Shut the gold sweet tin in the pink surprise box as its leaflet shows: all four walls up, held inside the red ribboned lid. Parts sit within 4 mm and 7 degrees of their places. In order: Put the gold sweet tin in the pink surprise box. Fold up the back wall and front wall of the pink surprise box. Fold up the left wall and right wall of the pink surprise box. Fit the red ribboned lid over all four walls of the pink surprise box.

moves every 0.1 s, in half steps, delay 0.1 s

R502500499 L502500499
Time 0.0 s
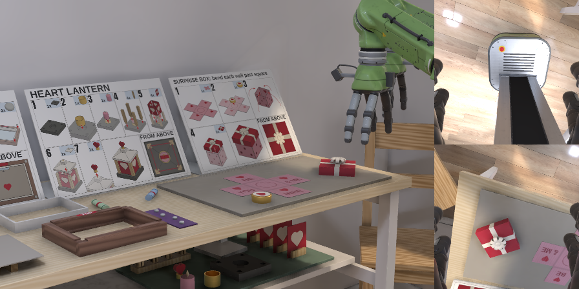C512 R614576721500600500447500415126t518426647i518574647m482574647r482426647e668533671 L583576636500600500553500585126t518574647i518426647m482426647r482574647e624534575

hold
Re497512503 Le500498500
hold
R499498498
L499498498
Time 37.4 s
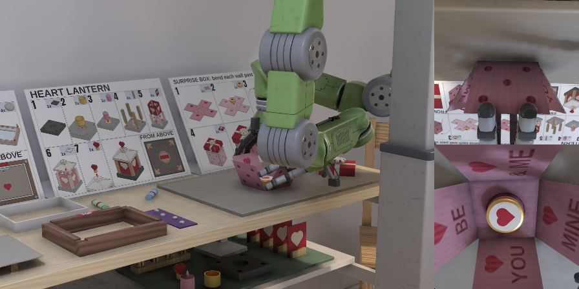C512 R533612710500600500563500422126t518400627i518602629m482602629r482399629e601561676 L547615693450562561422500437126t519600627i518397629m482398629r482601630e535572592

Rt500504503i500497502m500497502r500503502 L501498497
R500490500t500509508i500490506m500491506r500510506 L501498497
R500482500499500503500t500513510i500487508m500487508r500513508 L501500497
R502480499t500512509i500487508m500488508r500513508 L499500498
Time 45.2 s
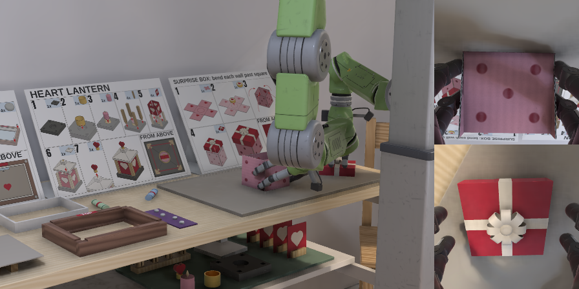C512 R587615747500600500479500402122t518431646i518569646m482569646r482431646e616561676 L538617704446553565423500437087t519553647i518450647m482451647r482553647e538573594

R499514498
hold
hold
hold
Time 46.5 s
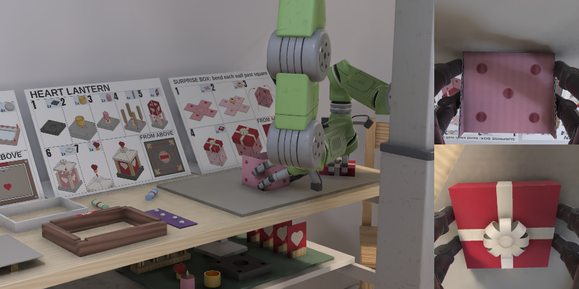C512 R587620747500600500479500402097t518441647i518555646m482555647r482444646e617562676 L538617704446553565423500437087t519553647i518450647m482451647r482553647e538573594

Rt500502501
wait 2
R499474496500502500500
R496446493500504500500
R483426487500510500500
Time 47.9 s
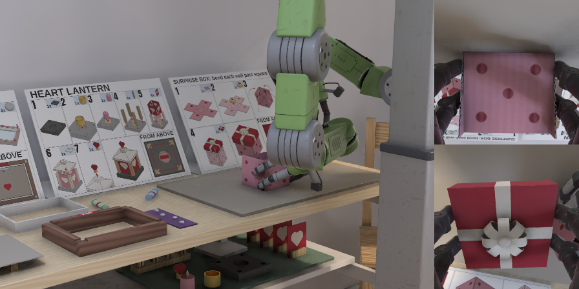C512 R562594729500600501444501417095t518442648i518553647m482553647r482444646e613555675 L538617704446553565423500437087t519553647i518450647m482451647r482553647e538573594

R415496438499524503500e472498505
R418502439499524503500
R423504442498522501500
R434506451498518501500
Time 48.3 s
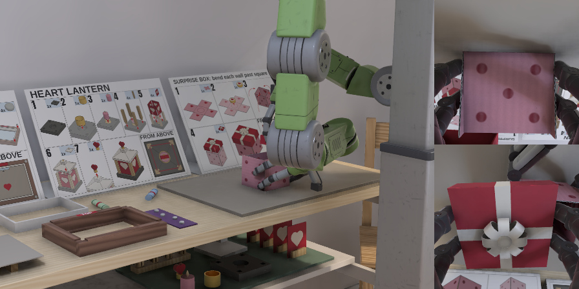C512 R544594717500600501429501429095t518442648i518553647m482553647r482444646e607554676 L538617704446553565423500437087t519553647i518450647m482451647r482553647e538573594

R446508459499516503500
R462512469499512503500
R476514481
R489508491501502502500
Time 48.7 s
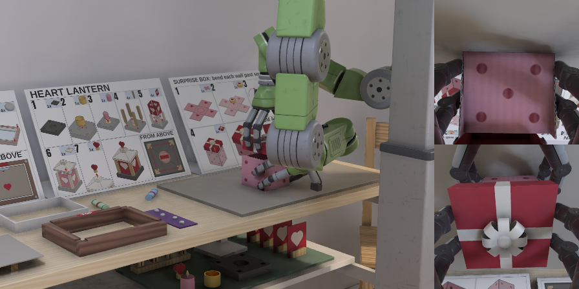C512 R534596709501600500422500437095t518442648i518553647m482553647r482444646e600556677 L538617704446553565423500437087t519553647i518450647m482451647r482553647e538573594

hold
hold
hold
hold
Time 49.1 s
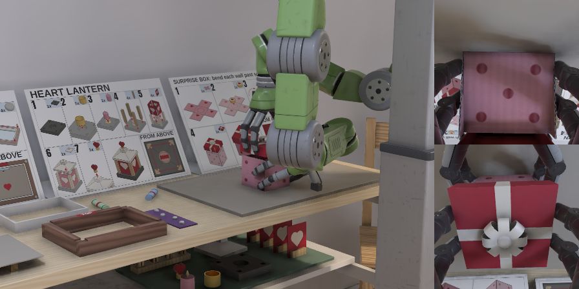C512 R533597709500600500422500437095t518442648i518553647m482553647r482444646e599557677 L538617704446553565423500437087t519553647i518450647m482451647r482553647e538573594

R500502500
hold
R500504500
R500506500
R501508497
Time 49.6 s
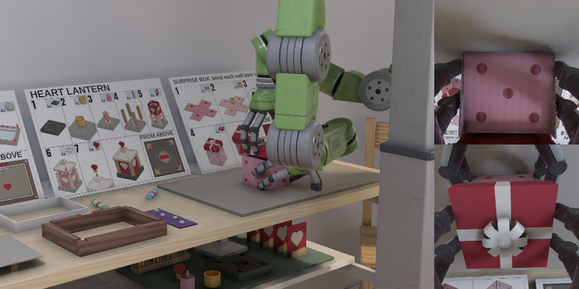C512 R533598709500600500422500437095t518442648i518553647m482553647r482444646e599557677 L538617704446553565423500437087t519553647i518450647m482451647r482553647e538573594

R501510497
R501512497
R502512499
R501514497
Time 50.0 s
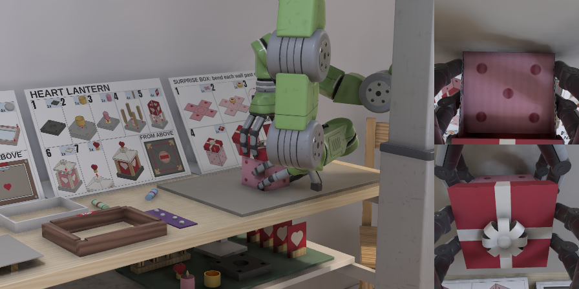C512 R532600709500600500422500437095t518442648i518553647m482553647r482444646e599558677 L538617704446553565423500437087t519553647i518450647m482451647r482553647e538573594

R500516500
R502516499
R501512497
R501510497
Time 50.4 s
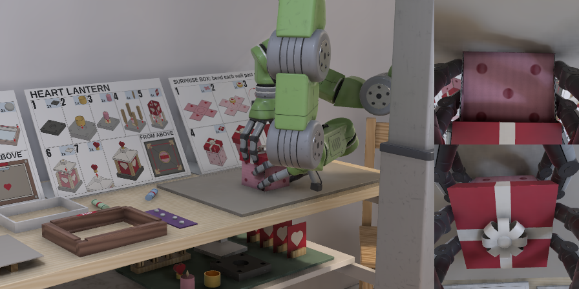C512 R532604709500600500422500437095t518442648i518553647m482553647r482444646e600560676 L538617704446553565423500437087t519553647i518450647m482451647r482553647e538573594

R502506499
R502504499
Rt500501500
hold
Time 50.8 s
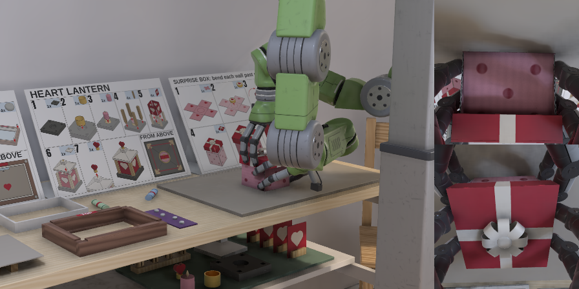C512 R532606709500600500422500437095t518441648i518553647m482553647r482443646e600561676 L538617704446553565423500437087t519553647i518450647m482451647r482553647e538573594

Rt500501500
Rt500501500i500494501m500494501r500509501 Lt500495500i500509500m500510500r500487500
Ri500498500m500498500r500503500 Lt500498500i500503500m500503500r500496500
Rt500499500i500501500m500501500r500499500 Lt500501500i500499500m500499500r500501500
Ri500501500m500501500r500499500 Lt500501500i500499500m500499500r500501500
Rt500497500i500502500m500502500r500498500 Lt500502500i500498500m500498500r500502500
Rt500497500i500502500m500502500r500498500 Lt500503500i500498500m500498500r500502500
Rt500495500i500507500m500507500r500495500 Lt500505500i500493500m500493500r500506500
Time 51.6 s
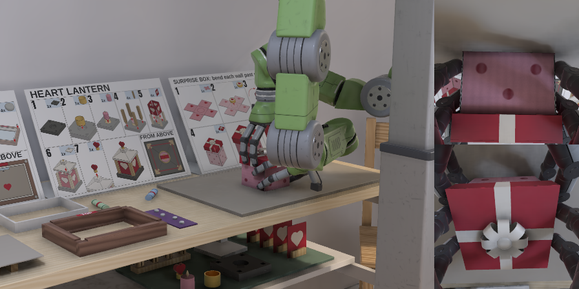C512 R532606709500600500422500437100t518439648i518555647m482555647r482441646e600561676 L538617704446553565423500437091t519555647i518448647m482448647r482555646e538573594

Rt500497499i500509500m500508500r500495500 Lt500506500i500491500m500491500r500507500
Lr500505500
Rt500500499 Lr500502500
hold
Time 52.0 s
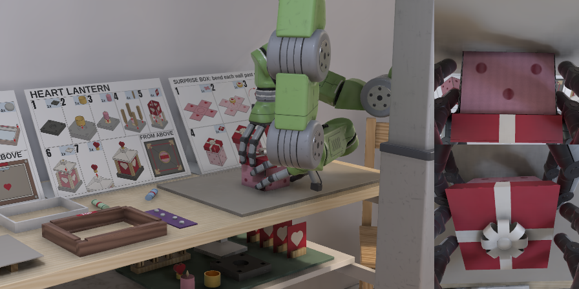C512 R532606709500600500422500437112t518436647i518564647m482563647r482436646e600561676 L538617704446553565423500437106t519561647i518439647m482440647r482561647e538573594

hold
R501496497 L503498497
R501480497 L512494485
R502460499 L523490469503500501500
R502438499499500498500 L537486454
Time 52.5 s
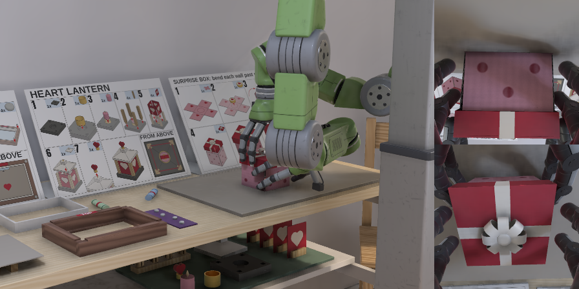C512 R532604709500600500422500437112t518436647i518564647m482563647r482436646e600560676 L539617703446553565423500437106t519562647i518439647m482439647r482561647e538573594

R501424497e487452506 L544484443e488498496
R499420498e491438505 L546482442e473496495
R502426499e495434504 L543484445e485498501
R502440499e497442503 L536486456e480498505
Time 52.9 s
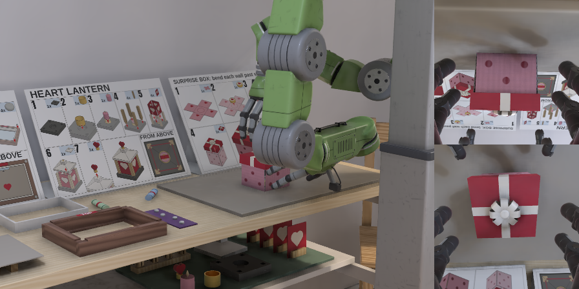C512 R532590709500600500422500437112t518436647i518564647m482563647r482436646e598551677 L547613692446552566423500437106t519562647i518439647m482439647r482561647e532572591

R502454499e498456501 L527490468e487498505
R500474500e496476501 L515496482500500500500
Re496492501 L506498494
hold
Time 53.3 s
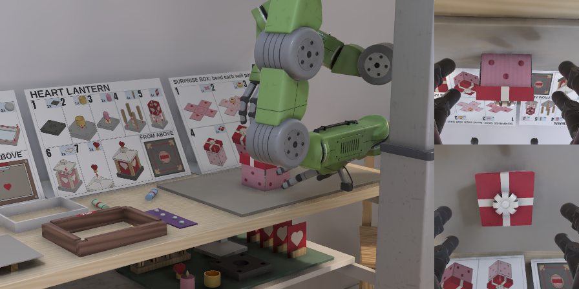C512 R533579709500600500422500437112t518436647i518564647m482563647r482436646e598542677 L553611684446552566422500437106t519562647i518439647m482439647r482561647e529572592

hold
hold
hold
hold
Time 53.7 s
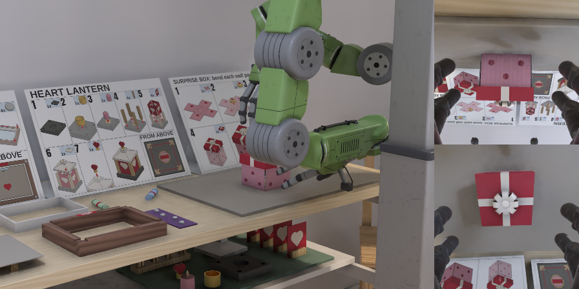C512 R532580709501600500422500437112t518436647i518564647m482563647r482436646e598542677 L553611684446552566423500437106t519562647i518439647m482439647r482561647e529571592

L502500499
hold
L502498499
L502498499
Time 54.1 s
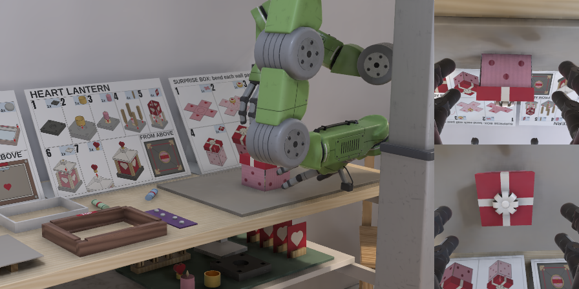C512 R532580709501600500422500437112t518436647i518564647m482563647r482436646e598542677 L553611684446552566423500437106t519562647i518439647m482439647r482561647e530571592

hold
hold
hold
hold
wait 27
done
